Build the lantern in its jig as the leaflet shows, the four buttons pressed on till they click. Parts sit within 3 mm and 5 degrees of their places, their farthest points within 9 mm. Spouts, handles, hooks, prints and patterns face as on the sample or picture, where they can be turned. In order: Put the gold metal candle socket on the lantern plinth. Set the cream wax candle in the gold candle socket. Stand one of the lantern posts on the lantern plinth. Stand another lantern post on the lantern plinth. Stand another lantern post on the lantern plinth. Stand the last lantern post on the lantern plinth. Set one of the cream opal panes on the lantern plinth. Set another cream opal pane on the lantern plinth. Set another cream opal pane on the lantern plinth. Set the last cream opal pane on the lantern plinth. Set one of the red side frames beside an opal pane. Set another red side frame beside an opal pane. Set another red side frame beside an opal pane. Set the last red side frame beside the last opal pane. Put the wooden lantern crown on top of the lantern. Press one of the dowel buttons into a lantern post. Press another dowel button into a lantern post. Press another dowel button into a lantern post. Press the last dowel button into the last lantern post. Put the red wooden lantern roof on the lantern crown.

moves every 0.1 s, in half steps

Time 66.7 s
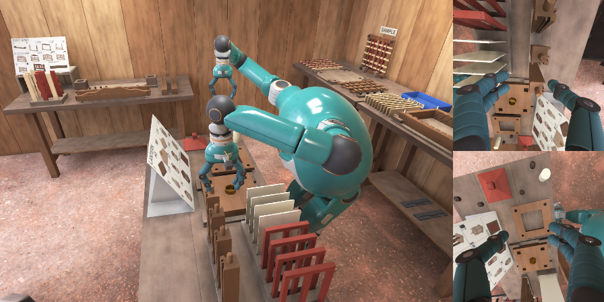C531 R495612570501600500600499506065t500458645i512541647m488541647e515587633 L496619409500600500402500479063t500541646i512460647m488460647e565580386

R503454499e497470497 L502452501e496484498
R504444502499502502500e504454495 L502442501499500502500e493478501
R502444501e508450497 L502444501e497472503
R502450501501500503500e512448499 L502450501e498466505
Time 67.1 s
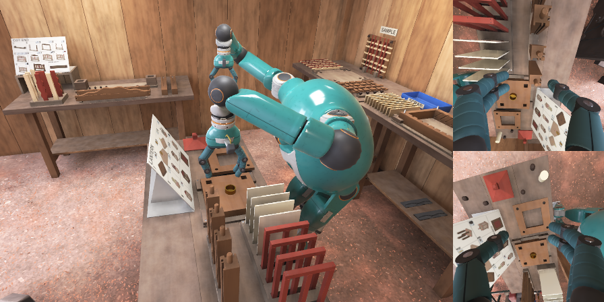C531 R495600570499600499600501505065t500458645i512541647m488541647e516578632 L497607409498600499402498479063t500541646i512460647m488460647e564576386

R500458500e512452499 L498458499e498466505
R498470499501500498500e510462498 L498472499e498474510
R495490498500500496500e510474498 L496494498501500498500e497486507
R492504499500500496500 L495510498502500496500e494506504
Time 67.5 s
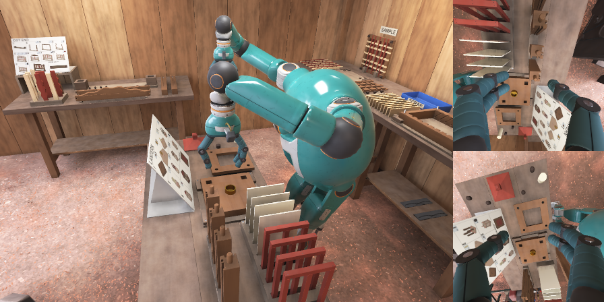C531 R495593570499600500600501505065t500458645i512541647m488541647e518570632 L497600409498600500402498479063t500541646i512460647m488460647e563570388

R496508498 Le493510501
hold
R502494501 L502492501
hold
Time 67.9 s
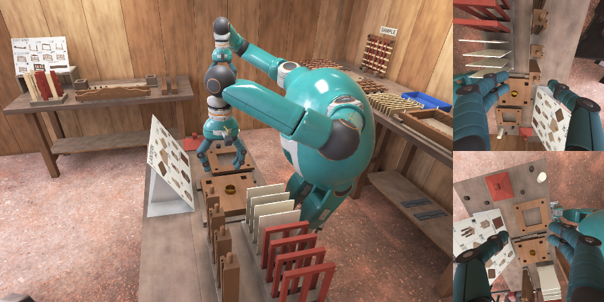C531 R495594570501600500600499505065t500458645i512541647m488541647e518570631 L496602409500600500402500479063t500541646i512460647m488460647e562571388

R503502503
R504510506
R509526515502502501500e529494524
R514546526502504501500e548492539
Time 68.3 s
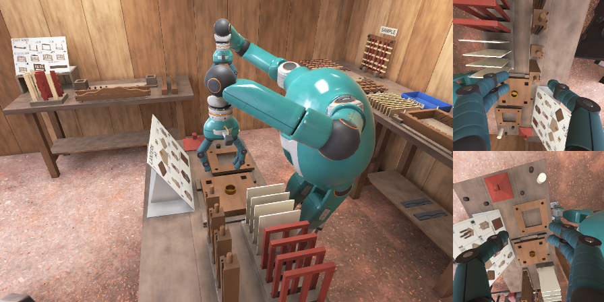C531 R495597572501600500600499504065t500458645i512541647m488541647e521570634 L496602409500600500402500479063t500541646i512460647m488460647e563571388

R520566538499504502500
R524580544498506499500
R524580548500506500500
R525582551500506500500
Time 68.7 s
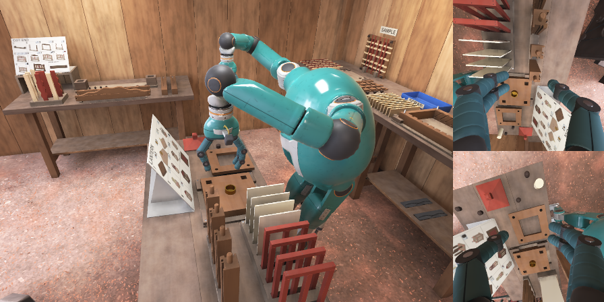C531 R500613581500600500600500500065t500458645i512541647m488541647e536569644 L496602409500600500402500479063t500541646i512460647m488460647e563571388

R525582551499506502500 L500500500
R525582551499506502500
R524584548500506500500
R524586548500506500500
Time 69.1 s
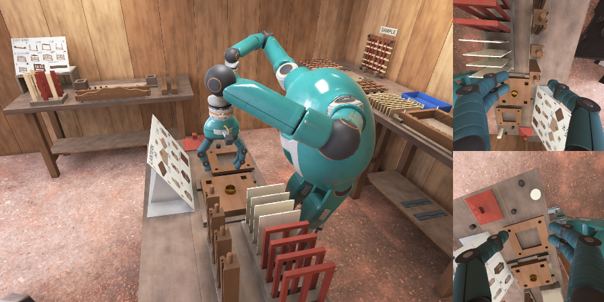C531 R506631592500600500600500496065t500458645i512541647m488541647e552563648 L496602409500600500402500479063t500541646i512460647m488460647e563571388

R523588546
R521588545500504500500
R519590541502506501500
R517592536501506503500
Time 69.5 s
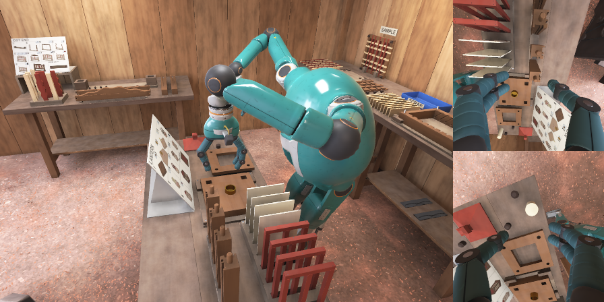C531 R510651601500600500600500492065t500458645i512541647m488541647e557560648 L496602409500600500402500479063t500541646i512460647m488460647e563571388

R514588528499506502500
R510582518500506500500
R505568509
R501548503
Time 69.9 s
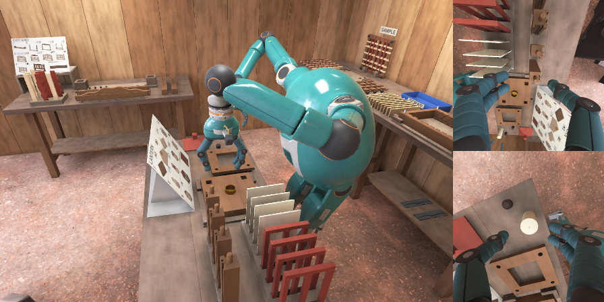C531 R512667605500600500599500489065t500458645i512541647m488541647e553565649 L496602409500600500402500479063t500541646i512460647m488460647e563571388

R500526500
R500510500
R500502500
hold
hold
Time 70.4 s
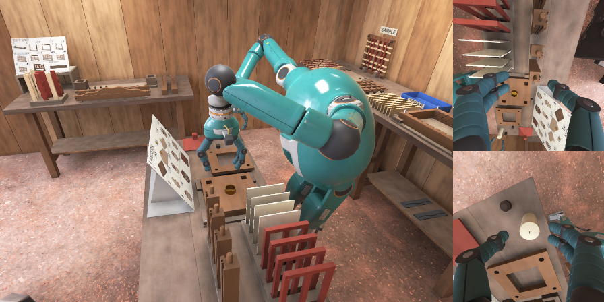C531 R512672606500600500599500488065t500458645i512541647m488541647e551567649 L496602409500600500402500479063t500541646i512460647m488460647e563571388

hold
R500510496t500508500i500492500m500492500
R499522493t500512500i500488500m500488500
R499532493t500512500i500488500m500488500
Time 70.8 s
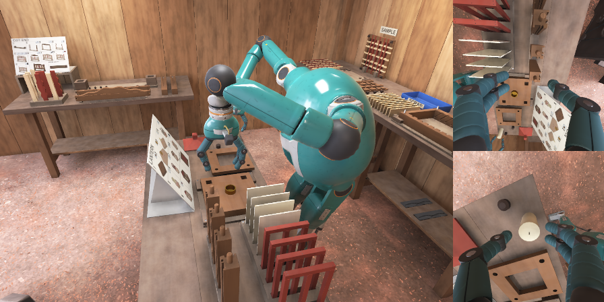C531 R512675605500600500599500488050t500466645i512533647m488533647e549570650 L496602409500600500402500479063t500541646i512460647m488460647e563571388

R497532497t500512500i500488500m500488500
R498526499t500512500i500488500m500488500
R501520498t500504499i500496499m500496499
Rt500513496i500489497m500489497
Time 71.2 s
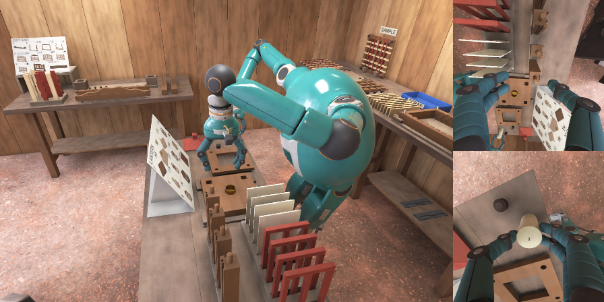C531 R512680604500600500599500488032t500475645i512525647m488523646e546574650 L496602409500600500402500479063t500541646i512460647m488460647e563571388

R500506500t500524489i500480492m500482493
Rt500531485i500475490m500477491
hold
Rt500530486i500475491m500478492
hold
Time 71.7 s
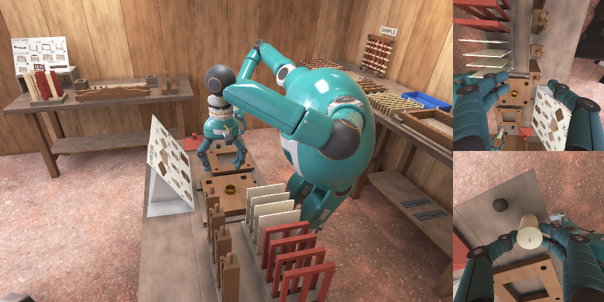C531 R512680604500600500599500488028t500477644i512523646m488522645e546575650 L496602409500600500402500479063t500541646i512460647m488460647e563571388

hold
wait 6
R499486497
R497474488
R489466460
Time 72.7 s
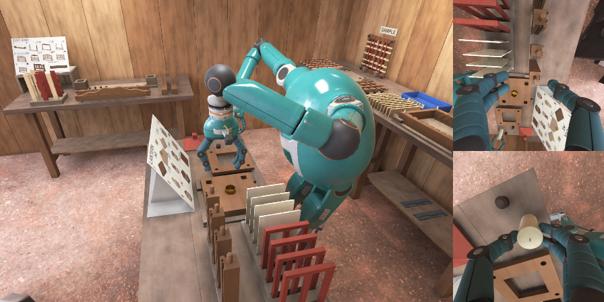C531 R512678603500600500599500488028t500478644i512524646m488522646e547573650 L496602409500600500402500479063t500541646i512460647m488460647e562571388

R485464432
R480462414
R479462405e437548480
R478462402e425546471
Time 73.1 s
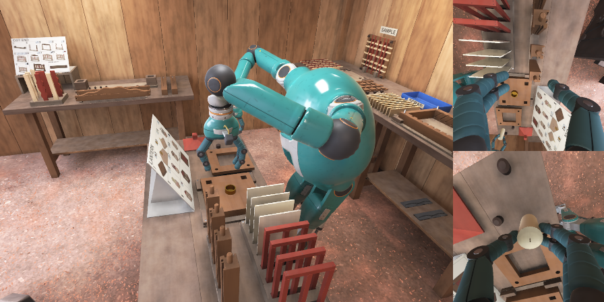C531 R508669584500600500599500489028t500478644i512524646m488522646e537581647 L496601409500600500402500479063t500541646i512460647m488460647e563571388

R479460401
R482462400500502500500
R481462401
R485466401
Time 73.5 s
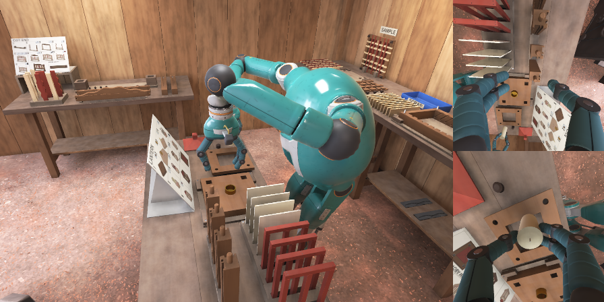C531 R504661562500600501599501488028t500478644i512524646m488522646e519591636 L496601409500600500402500479063t500541646i512460647m488460647e563571388

R489466398
R489468398
R491470397
R496472397
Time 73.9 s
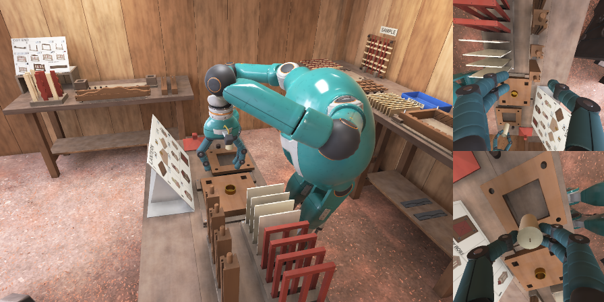C531 R502655543500600501599500488028t500478644i512524646m488522646e503597617 L496602409500600500402500479063t500541646i512460647m488460647e562571388

R499474396
R499478396
R499482396
R501488395499500502500e474494392
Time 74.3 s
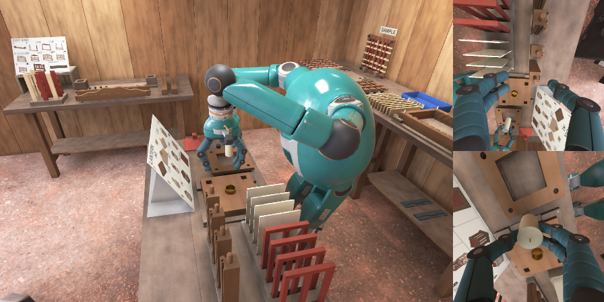C531 R501650521500600501599500488028t500478644i512524646m488522646e494598593 L496602409500600500402500479063t500541646i512460647m488460647e562571388

R502492393
R502498393t500529487i500474490
R501502395
R501506395
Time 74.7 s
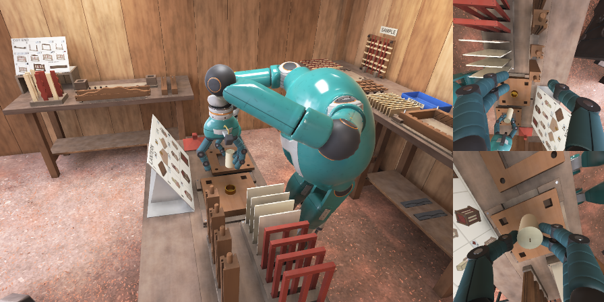C531 R501649495499600501599501488028t500478644i512524646m488522646e492598570 L496602409500600500402500479063t500541646i512460647m488460647e562571388

R501512400
R502532422
R501550450
R501550478
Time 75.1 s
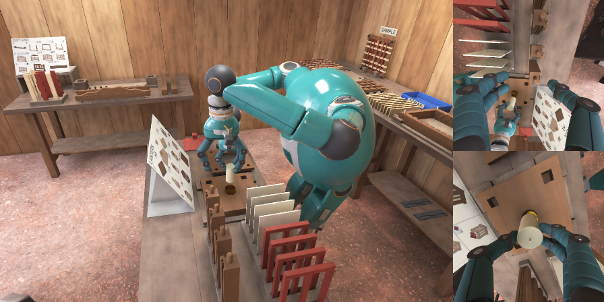C531 R502657480499600501599501488028t500478644i512524646m488522646e495601553 L496602409500600500402500479063t500541646i512460647m488460647e562571388

R501538494
R500520500
hold
hold
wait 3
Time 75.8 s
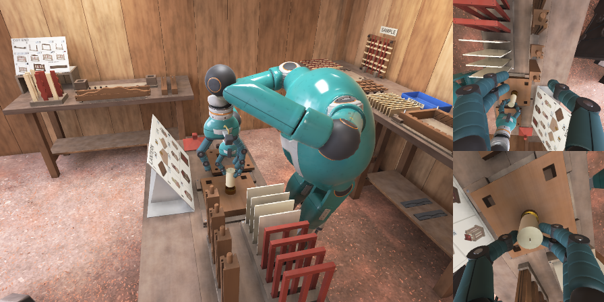C531 R502661480499600500599501488028t500478644i512524646m488522646e495604553 L496602409500600500402500479063t500541646i512460647m488460647e562571388

hold
R500502500
R500506500501500498500
R499510497
R499512497501500498500
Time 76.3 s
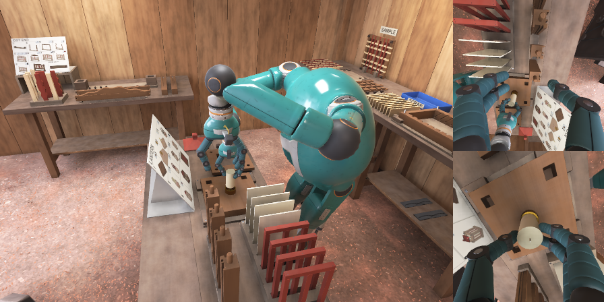C531 R502663479500600501599500488028t500478644i512524646m488522646e495604553 L496602409500600500402500479063t500541646i512460647m488460647e562571388

R501512498501500498500
R500512500
R500510500
R500510500
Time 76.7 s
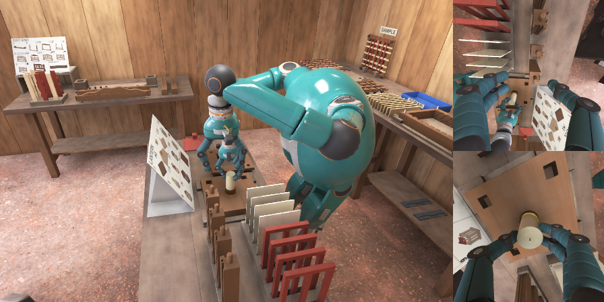C531 R502665479501600501599500488028t500478644i512524646m488522646e496606552 L496602409500600500402500479063t500541646i512460647m488460647e562571388

R500512500
R500512500
R500510500
R500510500
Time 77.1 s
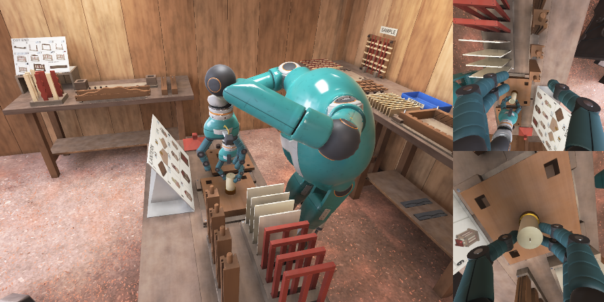C531 R502668479501600501599500488028t500478644i512524646m488522646e496607552 L496602409500600500402500479063t500541646i512460647m488460647e562571388

R500512500
R500512500
R500512500
R500510500
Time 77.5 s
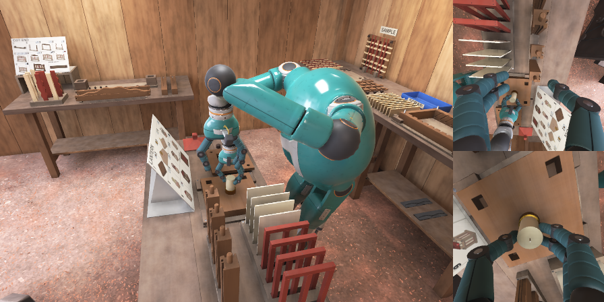C531 R502670479501600501599500488028t500478644i512524646m488522646e496609552 L496602409500600500402500479063t500541646i512460647m488460647e562571388

R500510500
R500508500
R500500500
hold
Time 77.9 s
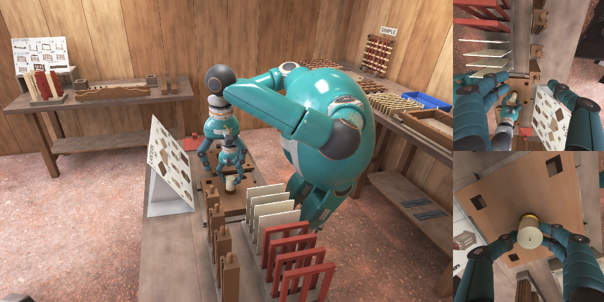C531 R502671479501600501599499488028t500478644i512524646m488522646e497609552 L496602409500600500402500479063t500541646i512460647m488460647e563571388

R500500500
hold
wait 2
Rt500527488m500478492
Rt500514495i500487496m500489497 L498508505
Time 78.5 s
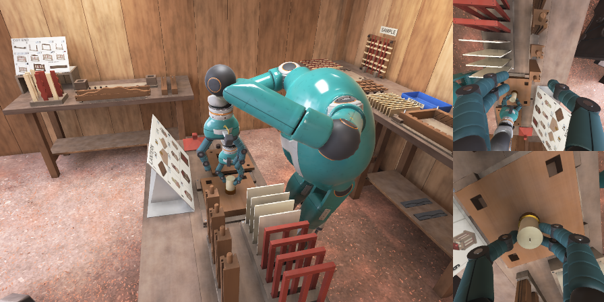C531 R502671479501600501599500488028t500478644i512524646m488522646e497609552 L496602409500600500402500479063t500541646i512460647m488460647e562571388

R500496500t500499500i500500501m500500501 L492518512e499496502
R500484500t500498500i500502500m500502500 L486540522e492502503
R501468503t500498500i500503500m500503500 L480558530e485512504
R500452515500498500500t500497499i500504499m500504499 L468574541e472524509
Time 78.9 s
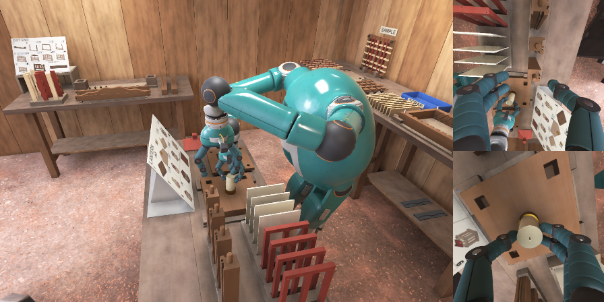C531 R502666480501600501599500488034t500475644i512527647m488525646e496608552 L492612414500600500402500479063t500541646i512460647m488460647e561572389

R499438530t500491500i500509500m500510500 L462574544
R501432551499496497500t500483501i500516500m500517500 L470576537
R500432568499496497500t500482501i500516500m500518500 L482572520
R499432576500496500500t500487501m500513500 L492554507
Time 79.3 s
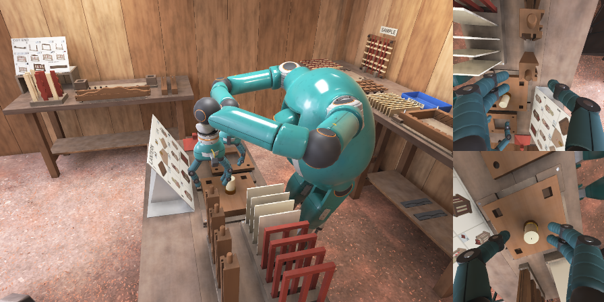C531 R502651492501600500600499491066t500458645i512541647m488541646e493601563 L487627421500600500402500479063t500541646i512460647m488460647e555579391

R496436582 L499534502
R494442585501496498500 L502516501
R492446586501494498500
R491448588500494500500e506452588
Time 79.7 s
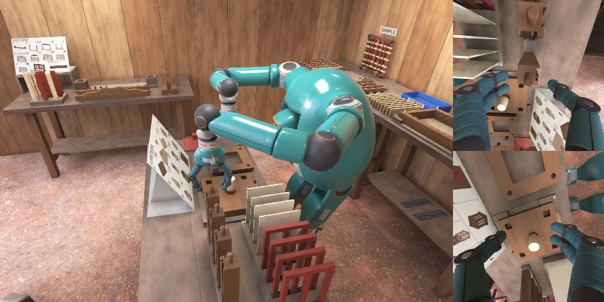C531 R501639510501600500600499494073t500454646i512545646m488545646e491594580 L487630421500600500402500479063t500541646i512460647m488460647e555581391

R490448590500494500500e513438592
R490448590501494498500e521448590 L500500500
R490450590501494498500
R488450589
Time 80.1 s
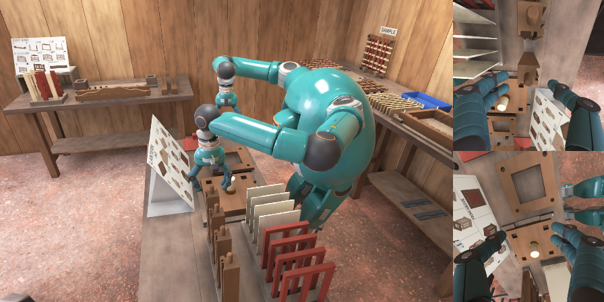C531 R499629527501600499600499498073t500454646i512545646m488545646e496584600 L487630421500600500402500479063t500541646i512460647m488460647e555581391

R489452592500496500500
R489454592500494500500
R491454593503494499500
R491456593503494499500
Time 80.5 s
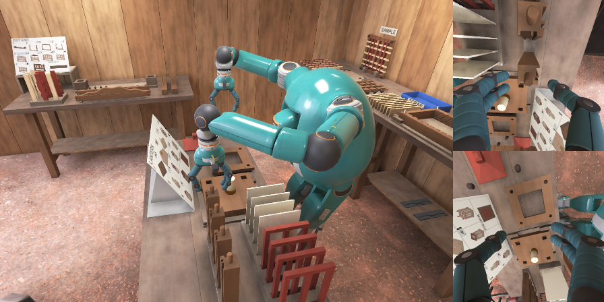C531 R496617549501600500600499502073t500454646i512545646m488545646e505578619 L487630421500600500402500479063t500541646i512460647m488460647e555581391

R493462593500496500500
R495472588500498500500e568472568 L500500500498500499500
R500482577500498500500e564478557
R499494555500496500500e545488536
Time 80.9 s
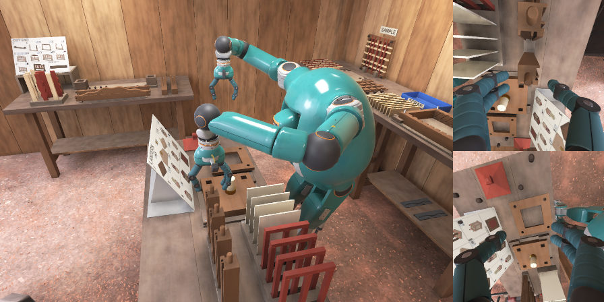C531 R496612567501600499600500505073t500454646i512545646m488545646e519573634 L487630421500600500402500479063t500541646i512460647m488460647e555581391

R500504533
R501502513
R500502504
hold
hold
